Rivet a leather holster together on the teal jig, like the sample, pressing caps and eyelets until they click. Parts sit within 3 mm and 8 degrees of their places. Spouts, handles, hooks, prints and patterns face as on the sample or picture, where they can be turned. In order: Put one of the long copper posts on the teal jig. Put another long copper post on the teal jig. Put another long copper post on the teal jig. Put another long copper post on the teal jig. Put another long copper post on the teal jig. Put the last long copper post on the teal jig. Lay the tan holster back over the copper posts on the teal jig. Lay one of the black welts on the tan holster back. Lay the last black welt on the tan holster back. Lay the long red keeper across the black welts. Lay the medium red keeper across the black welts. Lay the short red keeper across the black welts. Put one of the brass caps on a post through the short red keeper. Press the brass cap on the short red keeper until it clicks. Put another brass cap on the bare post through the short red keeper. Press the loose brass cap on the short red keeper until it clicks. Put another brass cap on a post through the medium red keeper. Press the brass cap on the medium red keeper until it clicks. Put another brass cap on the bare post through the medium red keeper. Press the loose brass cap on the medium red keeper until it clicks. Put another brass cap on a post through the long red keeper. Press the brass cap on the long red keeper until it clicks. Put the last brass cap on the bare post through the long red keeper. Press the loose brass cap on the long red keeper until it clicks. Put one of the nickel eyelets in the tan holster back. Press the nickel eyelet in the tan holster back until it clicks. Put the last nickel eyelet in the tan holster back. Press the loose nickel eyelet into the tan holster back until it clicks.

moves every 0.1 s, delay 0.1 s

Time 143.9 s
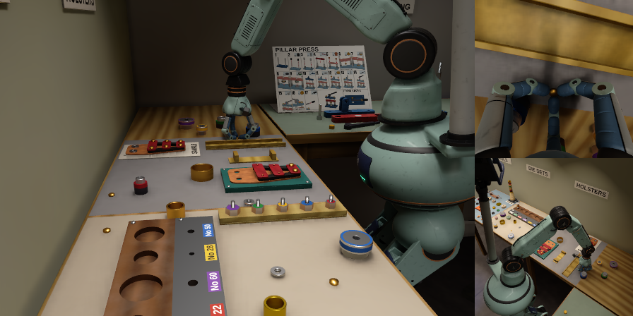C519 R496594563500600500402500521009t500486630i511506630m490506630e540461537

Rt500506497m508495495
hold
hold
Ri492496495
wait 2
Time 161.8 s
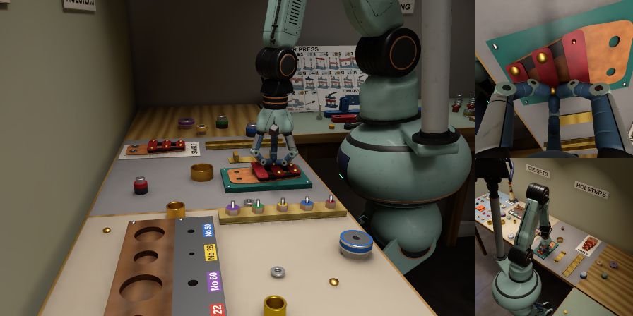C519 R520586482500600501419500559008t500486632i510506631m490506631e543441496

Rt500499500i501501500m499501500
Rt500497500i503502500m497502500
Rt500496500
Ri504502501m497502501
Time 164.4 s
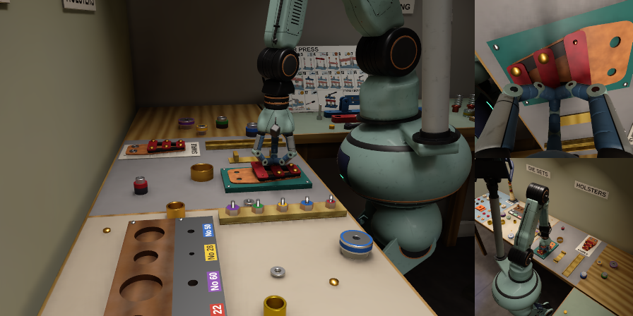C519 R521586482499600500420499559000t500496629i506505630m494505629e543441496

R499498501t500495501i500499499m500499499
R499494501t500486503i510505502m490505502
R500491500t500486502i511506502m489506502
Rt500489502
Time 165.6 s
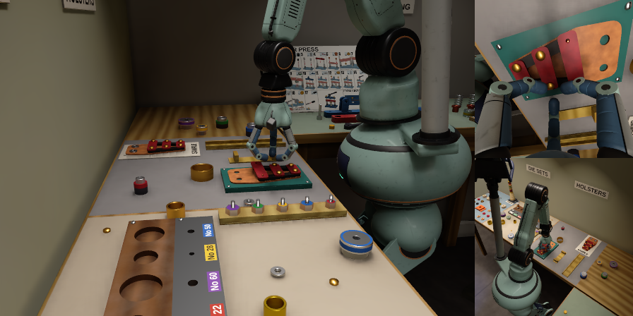C519 R518582482504600502422502563023t500480633i517510632m483510633e545440497

R481500497504511487500
R481502498503511487500
R485506499502508491500
R490509499501504496500
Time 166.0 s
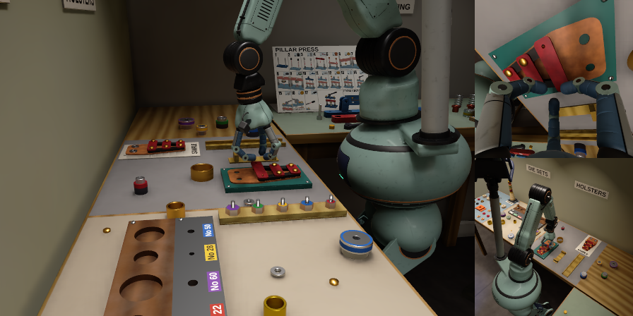C519 R511582481523597505434512574023t500480633i517510632m483510633e535446495

R496508499
R499504500
R500502500500500500500
hold
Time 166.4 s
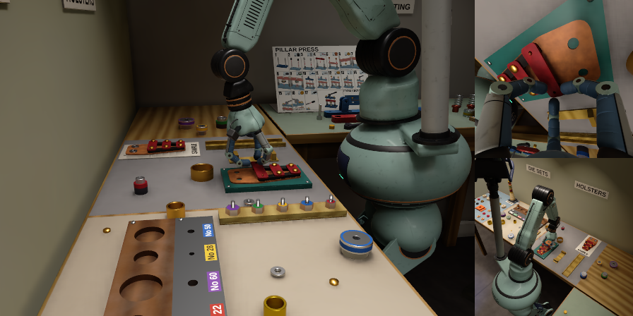C519 R509584481526597505436513576023t500480633i517510632m483510633e533449495

hold
hold
R501500500
R503500500
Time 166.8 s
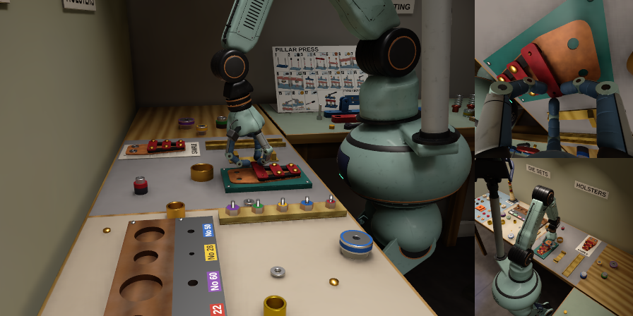C519 R509585481526597505436513576023t500480633i517510632m483510633e533449495

R503500501
R502500502
R502500502
R502500501
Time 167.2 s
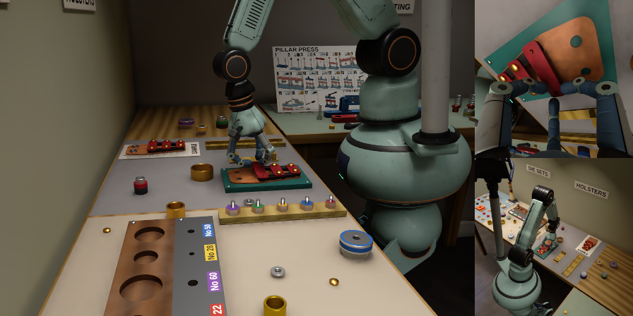C519 R510585481526597505436513576023t500480633i517510632m483510633e533448495

hold
hold
hold
R500495500
R501490500500499500500
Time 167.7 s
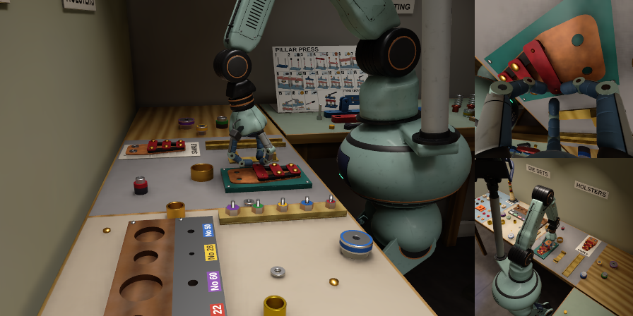C519 R510585481526597505436513576023t500480633i517510632m483510633e534448495

R501488500499496503500
R501488500498492507500
R501488500497489509500
R501489500497487510500
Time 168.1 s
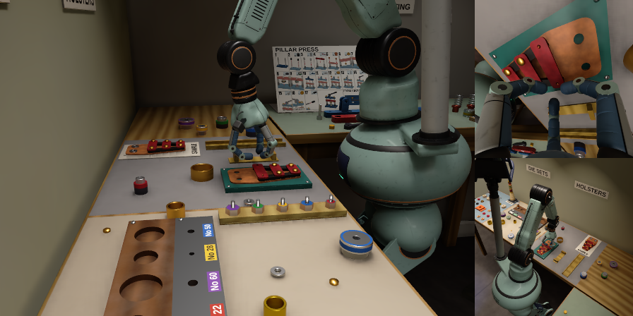C519 R511579481519598504429510570023t500480633i517510632m483510633e541442497

R501489500497487510500
R501489500497488509500
R501489500497490508500
R500491500498494505500
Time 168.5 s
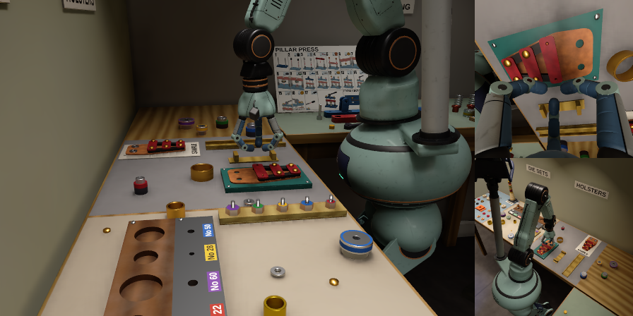C519 R511574481503600502416502555023t500480633i517510632m483510633e550436500

R500494500499497502500
hold
hold
R500500500
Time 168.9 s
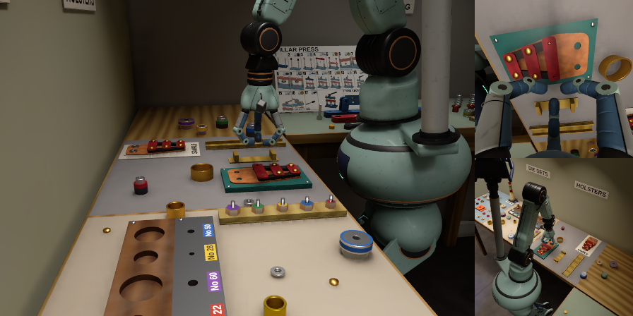C519 R511572481500600500414500551023t500480633i517510632m483510633e552435500

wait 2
B496502500
B486507500
B472513500
B460519500
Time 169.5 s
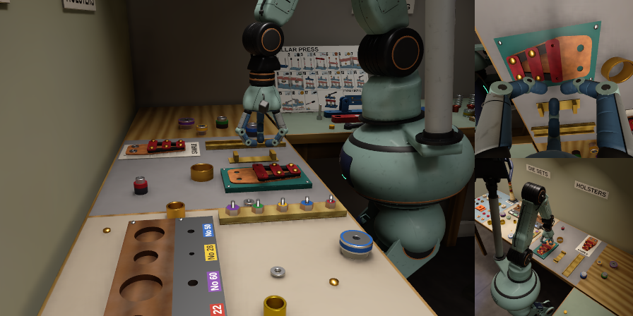C519 R515572478501600500414501551023t500480633i517510632m483510633e557435497

B453522501
B454522501
B460519500
B471514500
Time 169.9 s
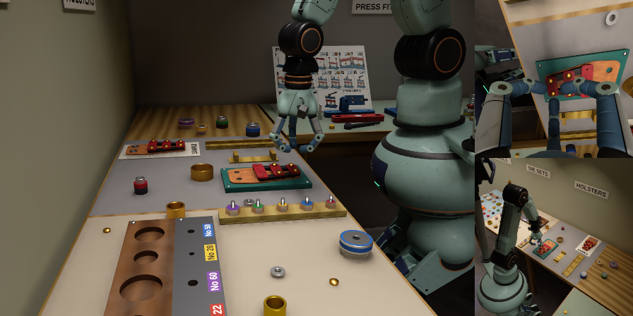C519 R535572466500600501414500551023t500480633i517510632m483510633e576435485

R498500501500500500500 B485507500
B496503500
B501504500
B499509500
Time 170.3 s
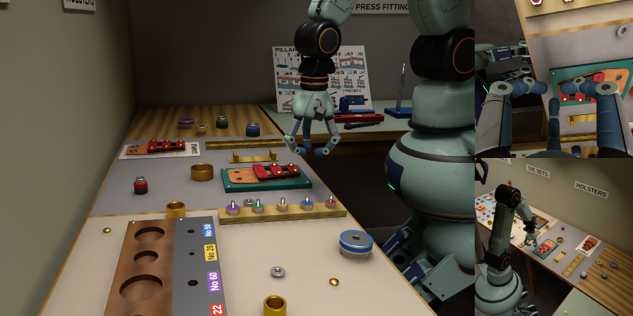C519 R538572463500600500414500551023t500480633i517510632m483510633e580435482

B496514500
R502500498 B494519500
B493523500
B493526500
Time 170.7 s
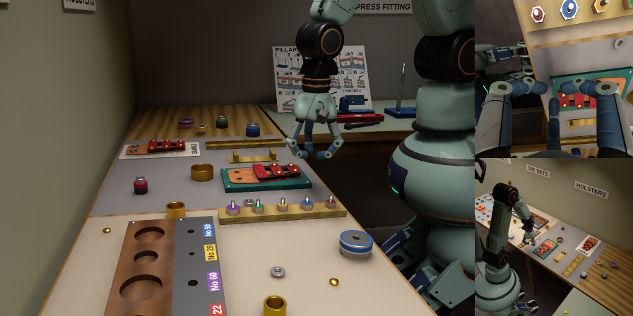C519 R539572455500600500414500551023t500480633i517510632m483510633e581435474

B492530500
B491532500
B490535500
B490535500
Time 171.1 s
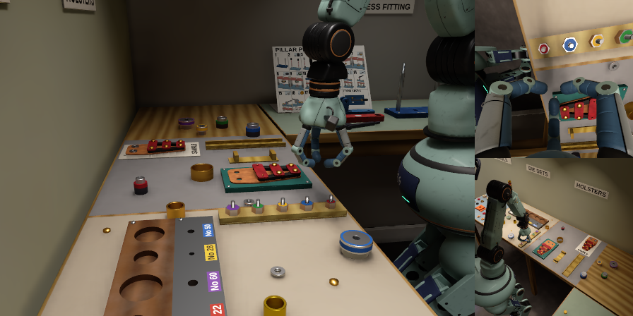C519 R541572440500600500414500551023t500480633i517510632m483510633e583435459

B489536500
B489537500
B490536500
B490535500
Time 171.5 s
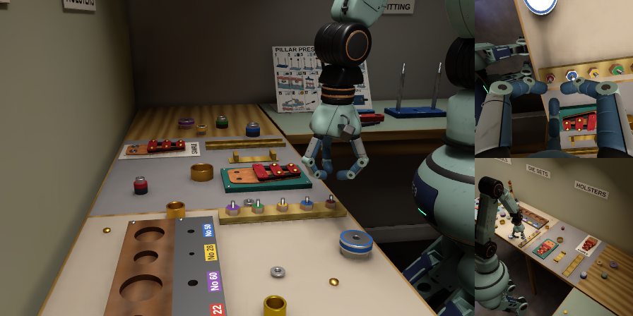C519 R544572424500600501414500551023t500480633i517510632m483510633e586435443

B491534500
B491532500
B492529500
B493525500
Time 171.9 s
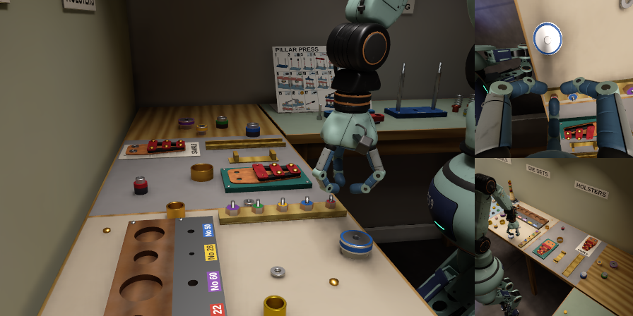C519 R546572409500600501414500551023t500480633i517510632m483510633e588435428

B494521500
B495518500
B496514500
B497510500
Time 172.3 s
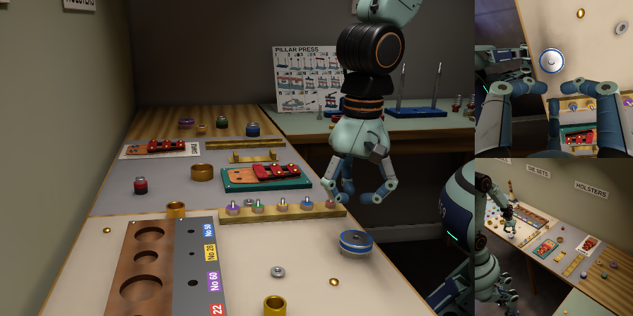C519 R548572400500600501414500551023t500480633i517510632m483510633e589435420

hold
B501503500
B505508500
B510515500
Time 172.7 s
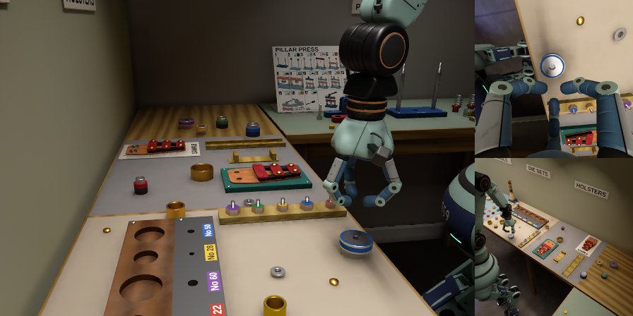C519 R547572399500600500414500551023t500480633i517510632m483510633e588435417

B514522500
B517528500
B519531500
B519532500
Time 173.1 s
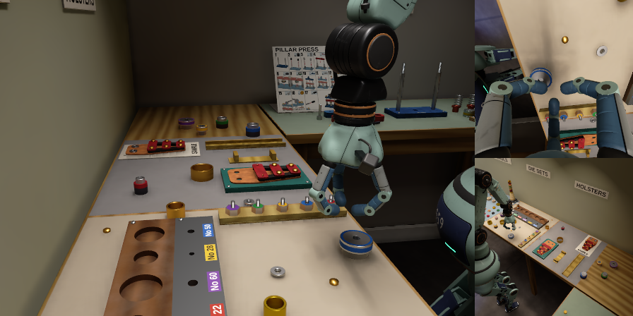C519 R538572388500600501414500551023t500480633i517510632m483510633e580435407

B519531500
B517528500
B514523500
B510517500
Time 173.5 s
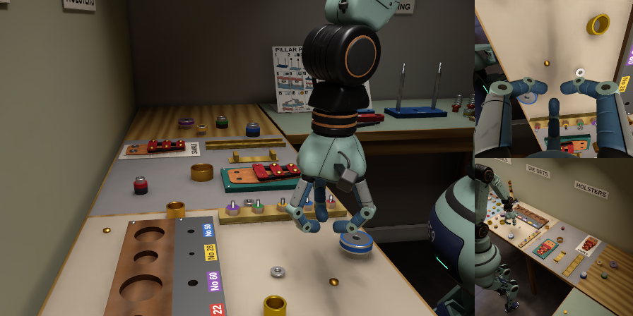C519 R529572376500600501414500551023t500480633i517510632m483510633e571435395

B506510500
hold
hold
hold
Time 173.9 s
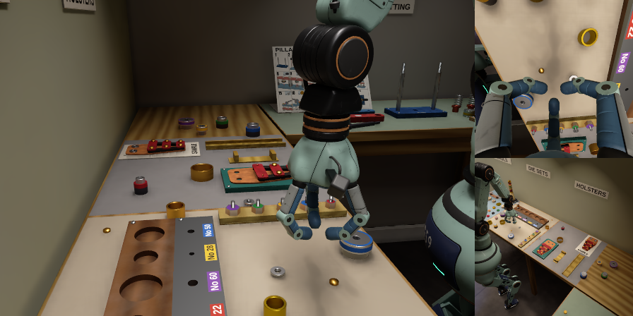C519 R527572374500600501414500551023t500480633i517510632m483510633e569435393

hold
hold
R504507499
R509515500
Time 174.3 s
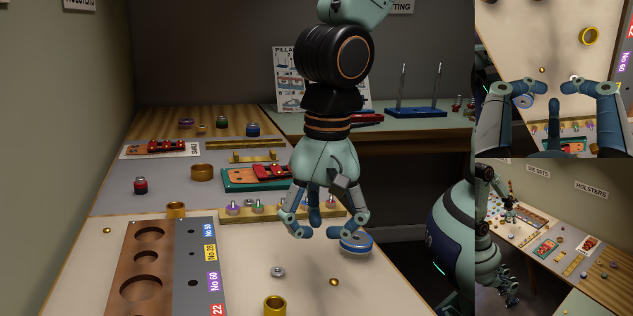C519 R528573374500600501414500551023t500480633i517510632m483510633e568436393

R514526499
R516533498
R512532499
R506525500
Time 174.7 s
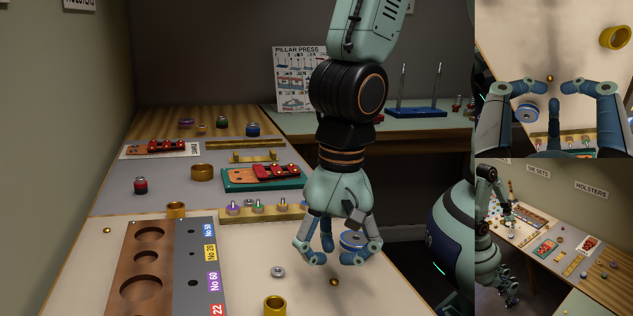C519 R534586374500600501414500551023t500480633i517510632m483510633e559442388

R503515500
R502507500
hold
hold
